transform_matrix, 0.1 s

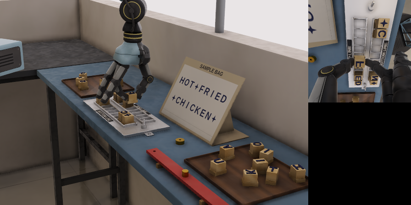R 503 -256 73, -4 2 -100, -83 55 4, 24, tips 0 -25 175, 30 107 171, 0 23 178, -30 101 174. Camera -700 -1039 535, 82 47 -33, 50 -87 0
matrix: -0.549 -0.835 -0.036 0.503 -0.836 0.549 0.020 -0.256 0.003 0.041 -0.999 0.073; gripper: 0.024; thumb: 0.000 -0.025 0.175; index: 0.030 0.107 0.171; middle: 0.000 0.023 0.178; ring: -0.030 0.101 0.174

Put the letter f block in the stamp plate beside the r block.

matrix: -0.548 -0.836 -0.034 0.503 -0.837 0.547 0.020 -0.256 0.002 0.040 -0.999 0.058; gripper: 0.009; thumb: 0.000 -0.013 0.172; index: 0.030 0.108 0.171; middle: 0.000 0.004 0.171
